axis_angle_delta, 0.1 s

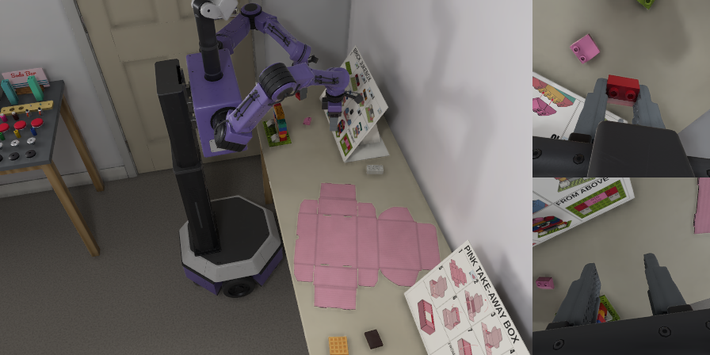R 469 -133 187, 0 0 -100, -26 -96 0, 48. L 411 152 118, 0 0 -100, -38 92 0, 30. Base. Camera 2 -1501 1479, 9 66 -74, 98 -20 -5

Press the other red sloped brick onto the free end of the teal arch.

right position: 1.8 -2.8 0.1; rotation: 0.00 0.00 -1.00 11.5
left position: -2.3 -2.7 1.3; rotation: 0.00 0.00 -1.00 23.0; gripper: 0.0
base: 0.0 0.0 0.0
